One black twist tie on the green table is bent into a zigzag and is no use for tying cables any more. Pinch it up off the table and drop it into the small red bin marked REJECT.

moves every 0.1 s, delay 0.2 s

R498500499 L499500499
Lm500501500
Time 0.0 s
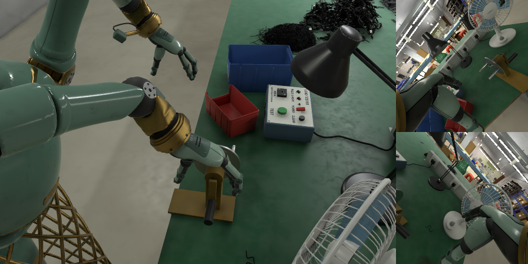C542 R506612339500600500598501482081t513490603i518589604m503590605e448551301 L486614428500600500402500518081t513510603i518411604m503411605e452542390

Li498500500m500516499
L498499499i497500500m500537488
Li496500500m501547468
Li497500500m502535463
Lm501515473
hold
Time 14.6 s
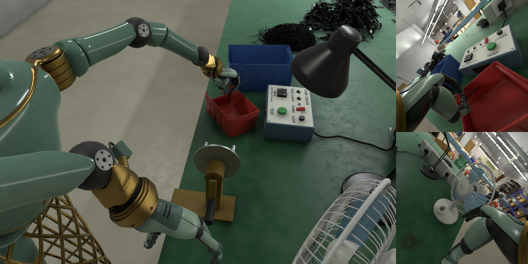C542 R496615310500600500598501482081t513490603i518589604m503590605e435550277 L528663476507600505419509442000t516466591i518457592m505463554e463592440

L497498498t499502499i499498499m500500501
L498496497t498514502i497485501m500500505
L498496497t497523501i497475500m500501507
L497496497t497521501i496477500m500500506
Lt499514500
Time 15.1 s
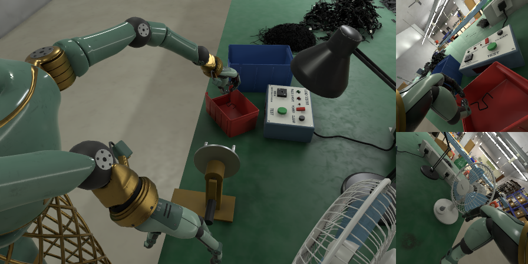C542 R496615310500600500598501482081t513490603i518589604m503590605e435550277 L528662476507600505419509442011t514478593i515444593m505464559e463592440

L497496498t500506498
L497493498m500500501
L497489497t500501499
L497483497
L496476496
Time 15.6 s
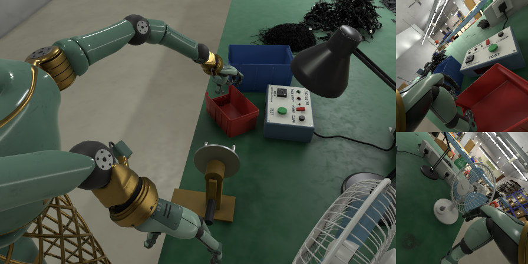C542 R496615310500600500598501482081t513490603i518589604m503590605e435550277 L528659476507600505419509442031t513491591i513431592m505463562e462589440

L492468493e488477506
L488464491
L484469489
L482477487
L484484488
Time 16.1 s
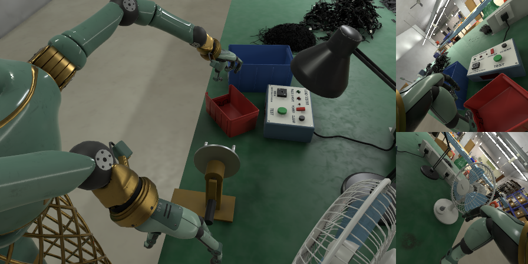C542 R496615310500600500598501482081t513490603i518589604m503590605e435550277 L524644473507600505419509442032t513491591i513431592m505464563e454576444

L487491491
L492496494
hold
hold
hold
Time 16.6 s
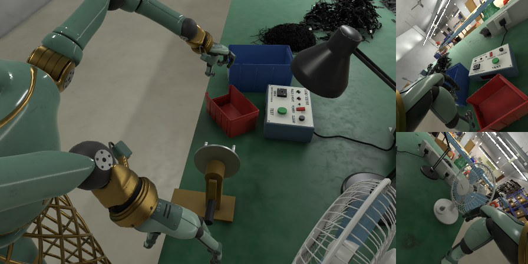C542 R496615310500600500598501482081t513490603i518589604m503590605e435550277 L519639470507600505419509442032t513491591i513431592m505464563e450570444

hold
L497499498
hold
hold
hold
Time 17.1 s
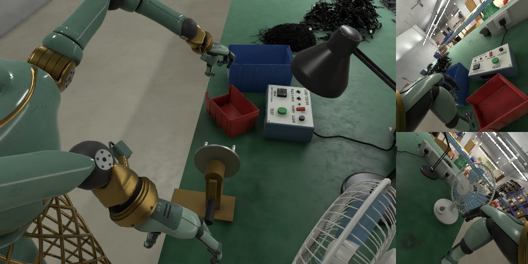C542 R496615310500600500598501482081t513490603i518589604m503590605e435550277 L519639470507600505419509442032t513491591i513431592m505464563e450570444

hold
hold
hold
hold
hold
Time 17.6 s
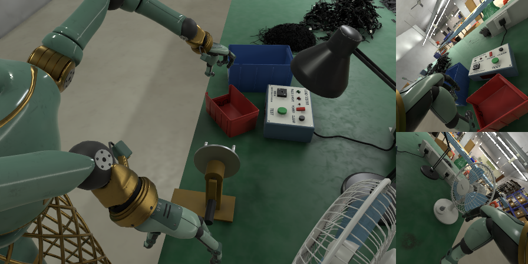C542 R496615310500600500598500482081t513490603i518589604m503590605e435550277 L519639470507600505419509442032t513491591i513431592m505464563e450570444

done
